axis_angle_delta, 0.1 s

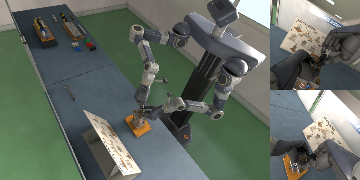R 517 1 244, -1 0 -100, 82 57 -1, 4, tips 17 33 124, 16 59 125, 6 45 63, -10 43 56, -22 42 51. L 512 7 186, 43 -80 -42, -88 -47 1, 7, tips 15 -31 124, 15 -62 125, 6 -43 74, -10 -40 66, -22 -39 59. Base. Camera 998 441 1122, -44 -48 -76, -82 57 11

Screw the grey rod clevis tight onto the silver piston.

right position: 0.0 0.0 0.0; rotation: 0.00 0.00 -1.00 18.5; gripper: 0.0; thumb: 0.3 2.8 -1.2; index: 0.5 -2.7 -1.3; middle: 0.0 0.0 0.0; ring: 0.0 0.0 0.0; little: 0.1 -0.1 0.0
left position: 0.0 0.1 0.0; gripper: 0.2; thumb: 0.0 -0.3 0.0; index: 0.1 0.5 0.0; middle: 0.0 0.0 0.0; ring: 0.0 0.0 0.0; little: 0.0 0.0 0.0
base: 0.0 0.0 0.0
